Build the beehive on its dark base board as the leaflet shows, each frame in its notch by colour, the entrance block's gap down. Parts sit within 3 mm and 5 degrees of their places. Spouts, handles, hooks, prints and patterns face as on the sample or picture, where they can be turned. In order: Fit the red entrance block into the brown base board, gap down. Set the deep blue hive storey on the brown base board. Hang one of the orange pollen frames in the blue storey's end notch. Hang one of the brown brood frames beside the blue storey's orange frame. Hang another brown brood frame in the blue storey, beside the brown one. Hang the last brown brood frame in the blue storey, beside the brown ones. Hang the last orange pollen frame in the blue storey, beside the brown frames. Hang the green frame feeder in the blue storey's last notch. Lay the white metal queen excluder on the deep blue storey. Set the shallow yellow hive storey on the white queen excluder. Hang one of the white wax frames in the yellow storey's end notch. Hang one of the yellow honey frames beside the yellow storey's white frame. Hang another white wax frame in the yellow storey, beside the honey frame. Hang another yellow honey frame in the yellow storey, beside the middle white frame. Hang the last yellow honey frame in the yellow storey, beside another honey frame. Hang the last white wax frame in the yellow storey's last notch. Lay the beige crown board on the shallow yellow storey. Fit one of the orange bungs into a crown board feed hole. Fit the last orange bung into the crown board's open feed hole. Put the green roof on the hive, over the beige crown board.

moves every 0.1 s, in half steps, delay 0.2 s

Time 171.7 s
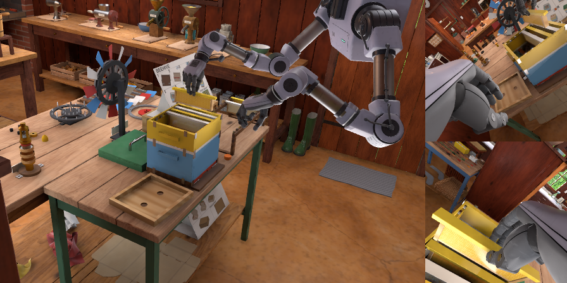C527 R491651652496599490454489412012t514533624i522560626m505561625r488542556l472540552e581621678 L544640554491600504589510456023t515472625i522434625m505435625r489460566l473462560e644624526

R474530454
R490540481t506530487m500486493r500501499l500501499
R498528499
hold
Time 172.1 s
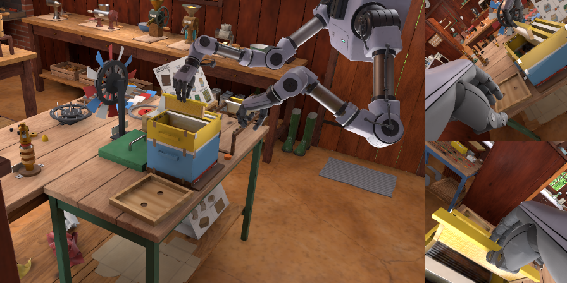C527 R483655639496599491455490411012t514533624i522560626m505561625r488542556l472540552e574611669 L544640554491600504589510456023t515472625i522434625m505435625r489460566l473462560e644624526

hold
hold
R500522500503496499500
R500546500503492497500
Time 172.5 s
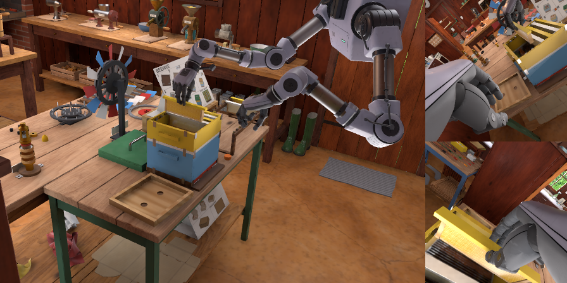C527 R483657639495599490454489412012t515533624i522560626m505560625r488543555l472541551e574611669 L544640554491600505589510456023t515472625i522434625m505435625r489460566l473462560e644624526

R500566500
R499574502
R502560501
R500540500
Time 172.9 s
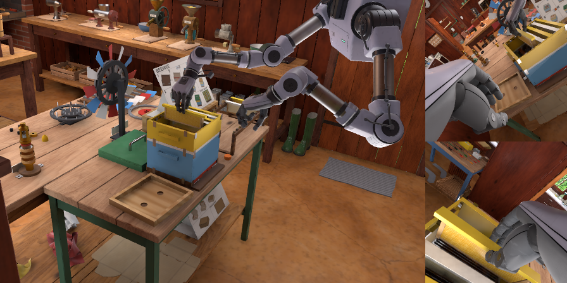C527 R483668639497600492457491410012t516533624i522560626m505560625r488543555l472541551e571609670 L544640554491600504589510456023t515472625i522434625m505435625r489460566l473462560e644624526

R498526499
R498520499t502523491i499487495m500490495
R500510500t501508498i500495499m500497499
R500504500t500499500i500501500m500501500
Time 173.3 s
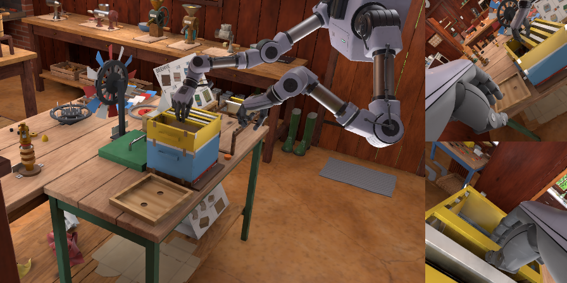C527 R483677639497600492457491410012t516533624i522560626m505560624r488543555l472541551e568605671 L544640554491600505589510456023t515472625i522434625m505435625r489460566l473462560e644624526

hold
Ri500501500
Rt500499500m500501500
Rt500497500i500502500m500503500
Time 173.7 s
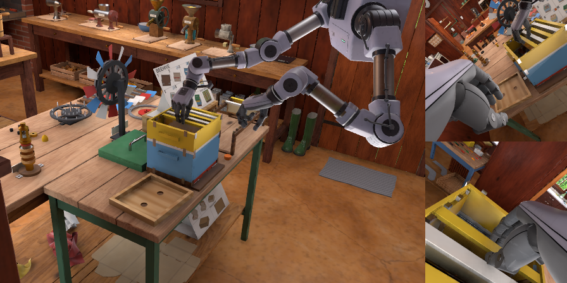C527 R483678639497600492457491410016t515531624i522562626m505562625r488543555l472541551e567603671 L544640554491600505589510456023t515472625i522434625m505435625r489460566l473462560e644624526

R499496502t500496500i500503500
R501476503
R507454509500498500500t500496500
R527456531500492500500t500499500m500499500r500499503l500499502
R549468560500486500500t500501500i500500499r500499505l500499504
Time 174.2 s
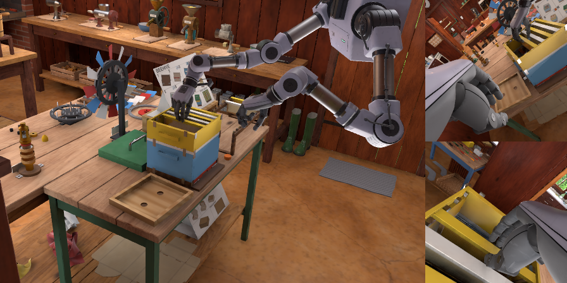C527 R483674640497600492458491410022t515528624i522565626m505565625r488543555l472541551e569605671 L544640554491600505589510456023t515472625i522434625m505435625r489460566l473462560e644624526

R563486578501482498500m500500501r500499505l500499504
R568496584499480497500m500501500r500499505l500499505
R566500583498480499500r500499505l500499504
R568502584498478499500r500499504l500499504
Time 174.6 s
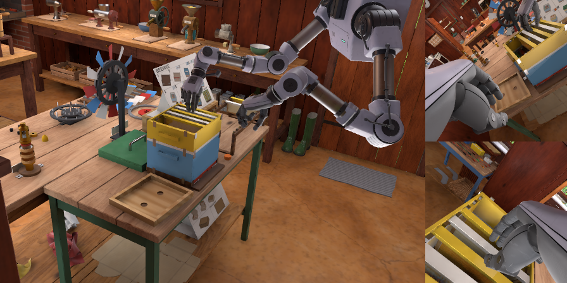C527 R494669653497600492467491406022t515528624i522565625m505564625r488542560l473539555e579618676 L544640554491600505589510455023t515472625i522434625m505435625r489460566l473462560e644624526

R570504584498478499500r500499503l500499502
R568502584498480499500
R567502586499480497500
R566506583499480497500
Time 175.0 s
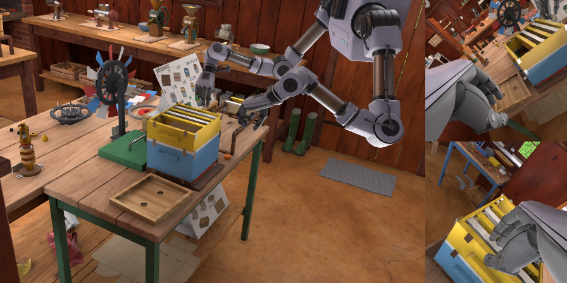C527 R509669671498600490482490402022t515528624i522565625m505565625r489540565l473538559e589627690 L544640554491600505589510456023t515472625i522434625m505435625r489460566l473462560e644624526

R564518582498480499500
R561536577498480499500
R551560565500484500500
R536580547500490500500
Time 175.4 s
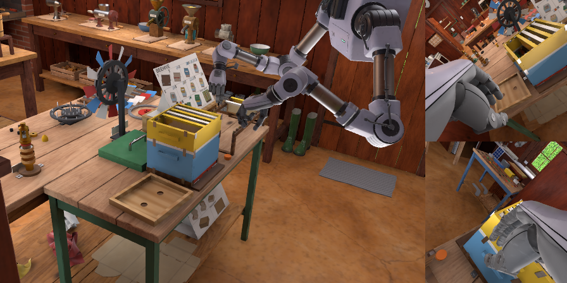C527 R524671689500599490497490401022t515528624i522565625m505565625r489540566l473538559e599631707 L544640554491600505589510456023t515472625i522434625m505435625r489460566l473462560e644624526

R522592527501494498500
R512592515501496498500
R503576503
R502554501
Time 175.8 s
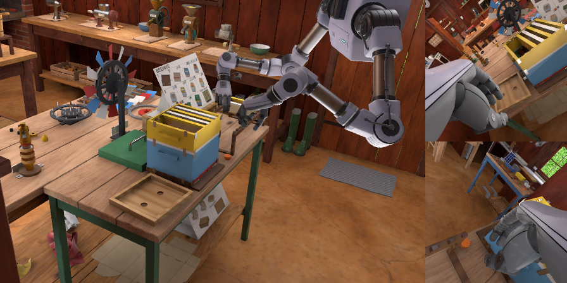C527 R531689698501599489504489401022t515528624i522565625m505565625r489540566l473538559e604631713 L544640554491600505589510456023t515472625i522434625m505435625r489460566l473462560e644624526

R500528500
hold
hold
hold
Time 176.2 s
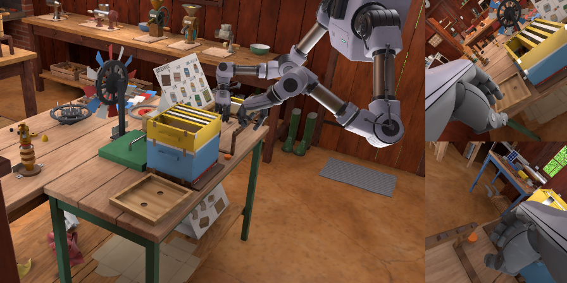C527 R531699698501599489505489401022t515528624i522565625m505565625r489540566l473538559e600630710 L544640554491600504589510456023t515472625i522434625m505435625r489460566l473462560e644624526

B500499499
B502496492
B505490479
B509482465
B513474452
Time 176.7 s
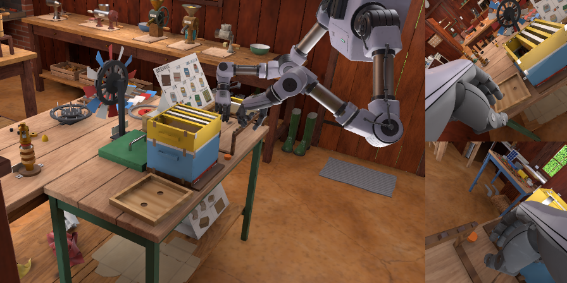C527 R532699700501599489504489401022t515528624i522565625m505565625r489540566l473538559e601630711 L543640556491600505589510455023t515472625i522434625m505435625r489460566l473462560e642624527

B515470442
B516466434
B517463429
B517462427
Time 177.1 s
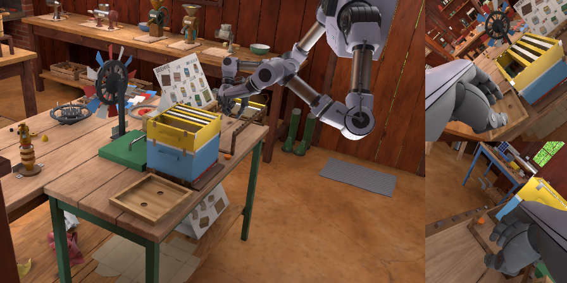C527 R536699725500599490490490401022t515528624i522565625m505565625r489540566l473538559e607630727 L528640581492600506582510443023t515472625i522434625m505435625r489460566l473462560e622624539

B517463429
B515466435
B513471444
B511476453
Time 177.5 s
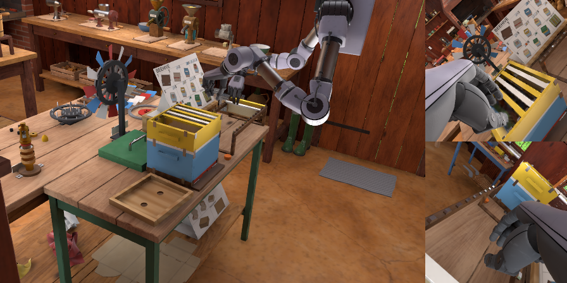C527 R552699764497599490469490406022t515528624i522565625m505565625r489540566l473538559e621630751 L512640625494600507567510426023t515472625i522434625m505435625r489460566l473462560e595624563

B509483467
B505491481
hold
hold
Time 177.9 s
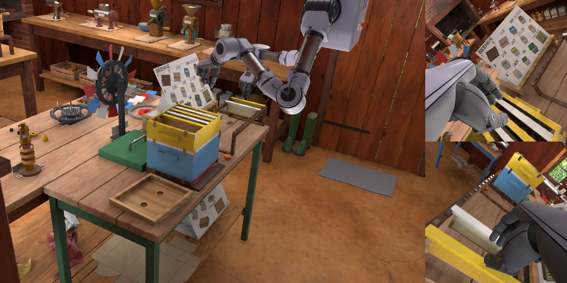C527 R567699788496599490455489411022t515528624i522565625m505565625r489540566l473538559e633630764 L507640656495600508556510418023t515472625i522434625m505435625r489460566l473462560e580624583

hold
hold
hold
hold
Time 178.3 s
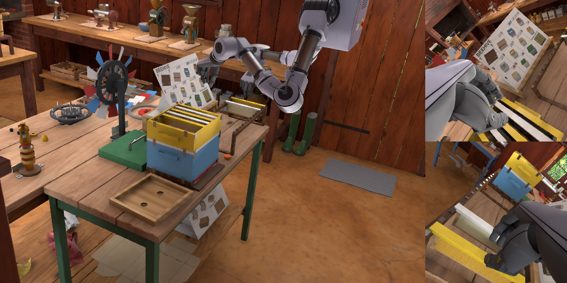C527 R568699789496599490454489412022t515528624i522565625m505565625r489540566l473538559e634630765 L507640658495600508555510417023t515472625i522434625m505435625r489460566l473462560e579624583

R498522499
R499542497499500502500
R499546497
R500536500t500501500i500499500m500499500
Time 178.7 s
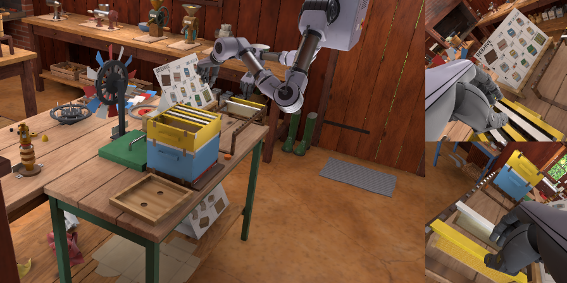C527 R568702789496599490454489412022t515528624i522565625m505565625r489540566l473538559e633630765 L507640658495600508555510417023t515472625i522434625m505435625r489460566l473462560e579624584

R498520499t500505500i500496500m500496500
hold
R500502500t499499500i500496500m500496500
Rm500501500
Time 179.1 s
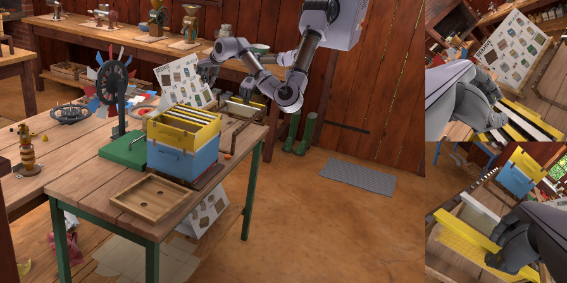C527 R567709789495599490454489412017t515531624i522563625m505563625r489540566l473538559e628628766 L507640658495600508555510417023t515472625i522434625m505435625r489460566l473462560e579624584

Rt501512497i500496499m500496498r500500499l500500499
Rt502524492i499491497m500490496r500500497l500500497
Rt504531487i499486494m500486493
Ri499485494r500500497l500500498
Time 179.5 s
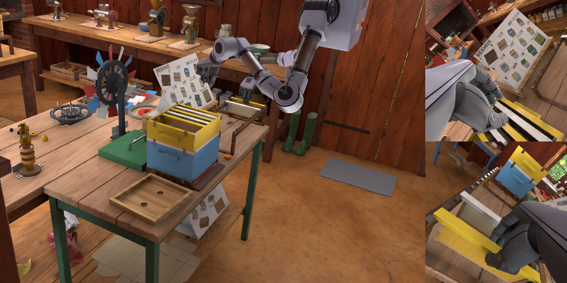C527 R567709789495599490454489412014t515532624i522561625m505561625r489540565l473538559e628628766 L507640658495600508555510417023t515472625i522434625m505435625r489460566l473462560e579624584

R498498499i499484494m500485493r500500497l500500498
Ri499485494l500500498
Rr500500497l500500498
hold
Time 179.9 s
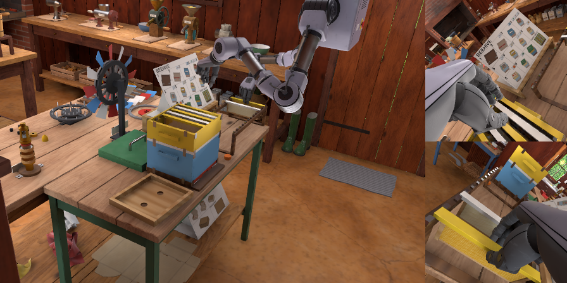C527 R567709789495599490455489412012t515534624i522561625m505561624r489540561l473538555e628628766 L507640658495600508555510417023t515472625i522434625m505435625r489460566l473462560e579624584

Rr500501497l500501498
hold
R500486500
R500460500r500501499l500501498
R500432500
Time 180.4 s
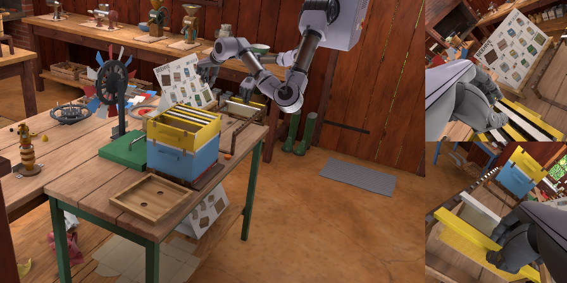C527 R567709789495599490455489412012t515533624i522560625m505561625r488541557l473539553e628628765 L507640658495600508555510417023t515472625i522434625m505435625r489460566l473462560e579624584

R498410499
R486400491500506500500r500501499l500501500
R467404480500516500500
R446416466498524499500
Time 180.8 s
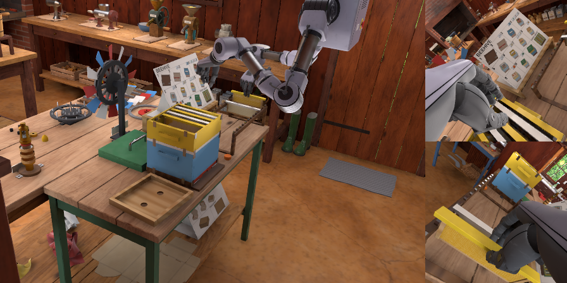C527 R567695788495599491454489412012t515533624i522561625m505560625r488542557l472540551e635631765 L507640658495600508555510417023t515472625i522434625m505435625r489460566l473462560e579624584

R434426459498530499500
R428430457498532499500
R426430457499532502500
R428432457499532502500
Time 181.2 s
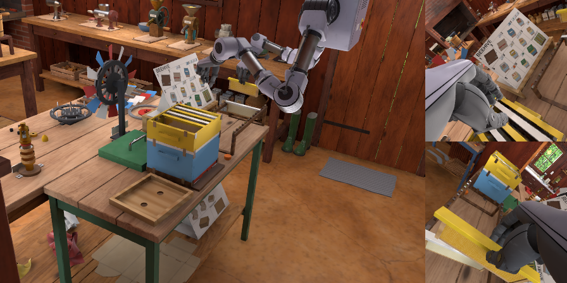C527 R557676782494599492440490420012t515533624i522561625m505560625r488543556l472540551e636633760 L507640658495600508555510417023t515472625i522434625m505435625r489460566l473462560e579624584

R430434458500532500500
R437442462500528500500
R454458473500520500500
R474474484500512500500
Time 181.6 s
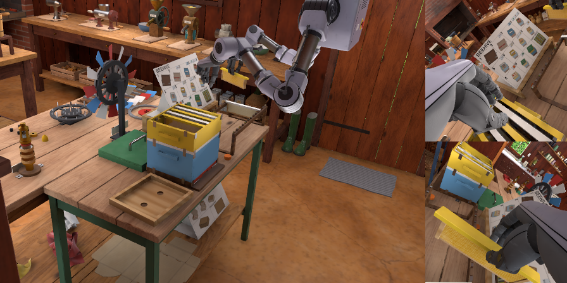C527 R541661773491599493423489438012t515533624i522561625m505560625r488543556l472540551e625634749 L507640658495600508555510417023t515472625i522434625m505435625r489460566l473462560e579624584

R488488492
hold
hold
B500501501
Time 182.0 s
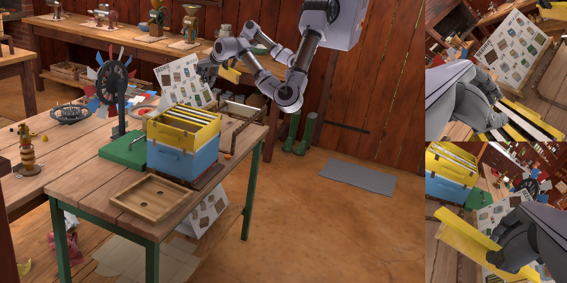C527 R534655768491599494416489446012t515533624i522561625m505560625r488543556l472540551e619632742 L507640658495600508555510417023t515472625i522434625m505435625r489460566l473462560e579624584

B500506506
B501516516
B501528527
B501539538
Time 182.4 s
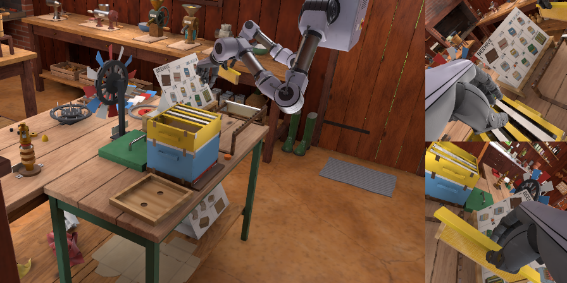C527 R532655766491599494417489445012t515533624i522561625m505560625r488543556l472540551e618632741 L507640655495600508556510418023t515472625i522434625m505435625r489460566l473462560e579624582

B501548548
B501555554
B501560559
B500564562
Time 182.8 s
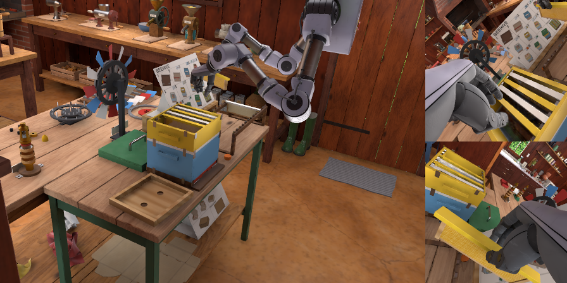C527 R513655736492599493425489435012t515533624i522561625m505560625r488543556l472540551e603632725 L501640623494600508566510425023t515472625i522434625m505435625r489460566l473462560e582624562

B500565563
B500565564
B501559559
B501554554
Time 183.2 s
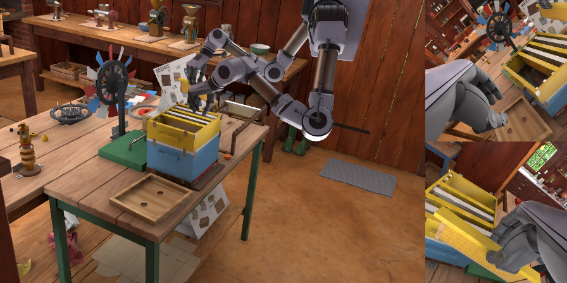C527 R491655685494599491439489422012t515533624i522561625m505560625r488543556l472540551e582632693 L501640572492600506579510439023t515472625i522434625m505435625r489460566l473462560e592624529

B501548547
B501538538
B501528528
B500517517
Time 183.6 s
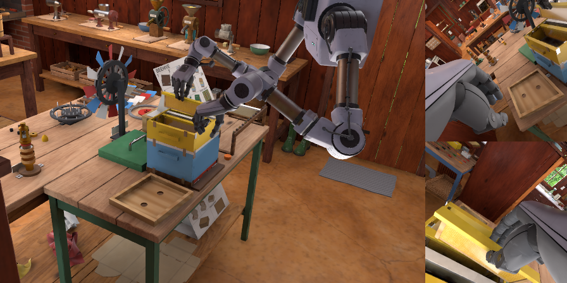C527 R481655641495599490452489413012t515533624i522561625m505560625r488543556l472540551e569632661 L509640531491600505587510452023t515472625i522434625m505435625r489460566l473462560e606624502

hold
hold
hold
hold
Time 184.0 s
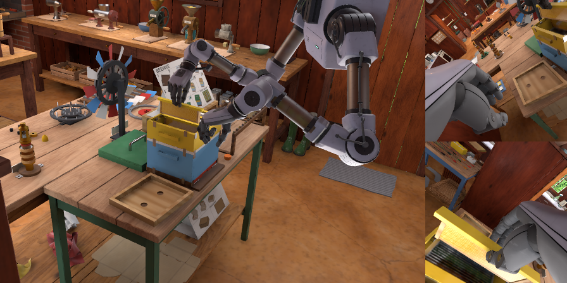C527 R480655629495599490456489411012t515533624i522561625m505560625r488543556l472540551e566632650 L512640520491600505589510456023t515472625i522434625m505435625r489460566l473462560e612624493

hold
hold
R498518506501498498500
R499538510503496499500
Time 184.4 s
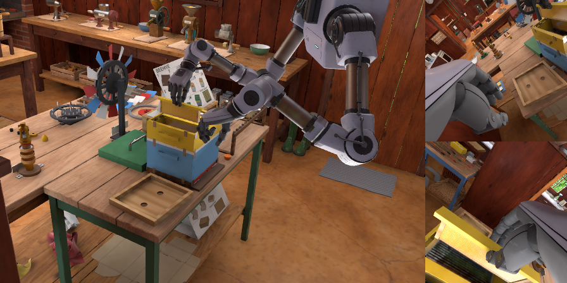C527 R479655630495599490456489411012t515533624i522561625m505560625r488543556l472540551e566632651 L512640521491600504589510456023t515472625i522434625m505435625r489460566l473462560e612624493

R499558508
R501570503
R502568501
R500554500
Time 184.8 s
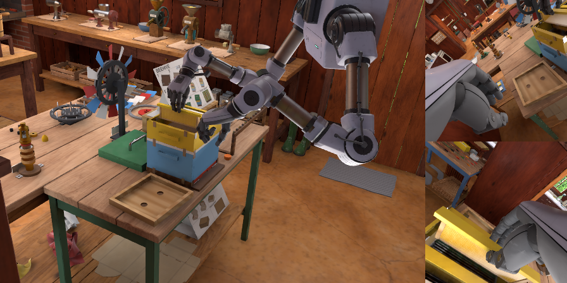C527 R479665631496600491457490410012t515533624i522561625m505560625r488543556l472540551e567633652 L512640521491600504589510456023t515472625i522434625m505435625r489460566l473462560e612624493

R498536499
R500522500500500500500
R500516500
R500514500t502522492i499489496m500489495
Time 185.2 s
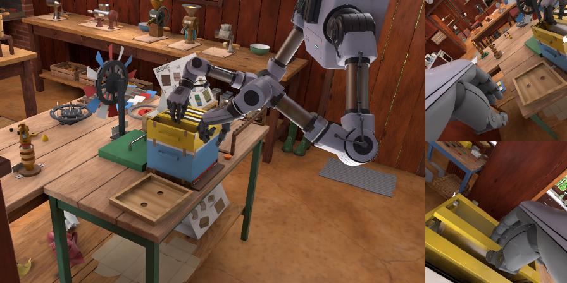C527 R479675631496600491457490410012t515533624i522561625m505560625r488543556l472540551e568634652 L512640521491600504589510456023t515472625i522434625m505435625r489460566l473462560e612624493

R500510500t501508498i500496499m500496499
Rt500499500i500501500m500501500
hold
Ri500501500
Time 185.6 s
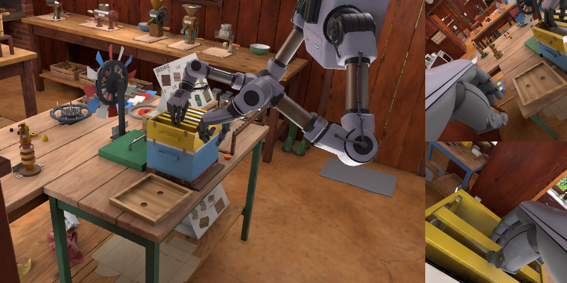C527 R479678631496600491457490410014t515532624i522561625m505561625r488543556l472540551e568634652 L512640521491600504589510456023t515472625i522434625m505435625r489460566l473462560e612624493

R500500500t500499500m500501500
Rt500498500i500501500m500501500
hold
hold
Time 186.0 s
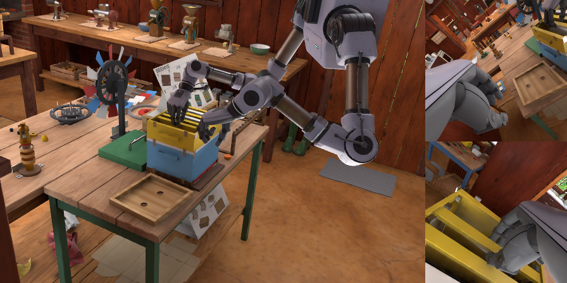C527 R479678631496600491457490410017t515531624i522563625m505563625r488543556l472540551e568634652 L512640521491600504589510456023t515472625i522434625m505435625r489460566l473462560e612624493

R501500503t500498500
R501500504t500497500
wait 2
R501480503t499496500
R504460508500498500500t499495501
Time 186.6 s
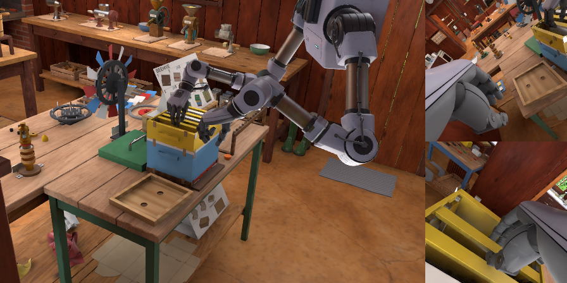C527 R479678631496600491457490410017t515532623i522564625m505564625r488543556l472540551e568634653 L512640521491600504589510456023t515472625i522434625m505435625r489460566l473462560e612624493

R518454528500490500500r500500501l500500501
R534464548500482500500t500500501m500501500r500499505l500499504
R545482565501476498500i500501500r500497506l500499504
R552494574501472498500r500498507l500499504
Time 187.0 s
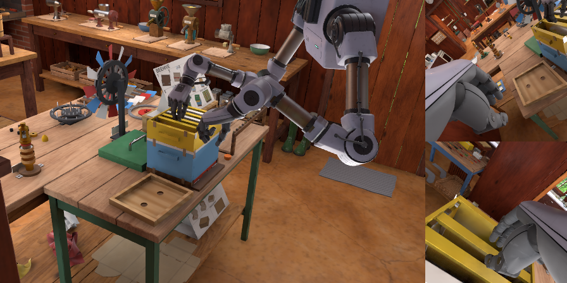C527 R481671634496600491460490409021t515527624i522564625m505564625r488543556l472540551e569634655 L512640521491600504589510456023t515472625i522434625m505435625r489460566l473462560e612624493

R552500574503470499500r500499505l500499504
R549504571503472499500
R536502553500480500500r500500502l500499503
R525500537498486499500
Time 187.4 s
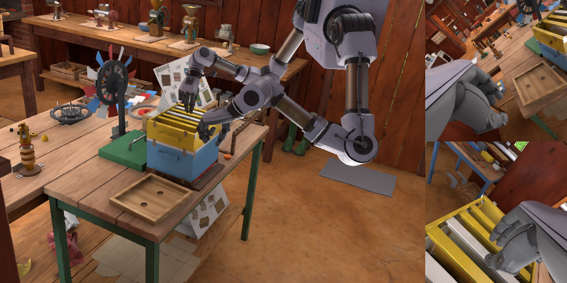C527 R492669649498600492479492403021t515528624i522565625m505564625r489540564l473539557e573634671 L512640521491600505589510456023t515472625i522434625m505435625r489460566l473462560e612624493

R512500519
R504502508501498498500
hold
hold
